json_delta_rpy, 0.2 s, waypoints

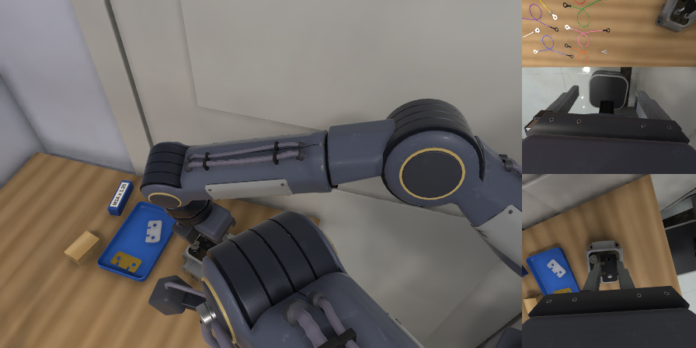R 638 -191 913, -5 -23 -97, -98 19 0, 29. L 446 23 1066, 0 0 -100, 0 -100 0, 110. Camera 410 126 1512, 25 -61 -75, -93 -38 -1

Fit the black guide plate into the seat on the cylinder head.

{"right": {"position": {"x": 1.2, "y": 0.8, "z": -5.9}, "rotation": {"roll": 0.1, "pitch": -0.2, "yaw": 0.2}, "grip": 0.19}, "left": {"position": {"x": -0.2, "y": -0.2, "z": 0.1}}}
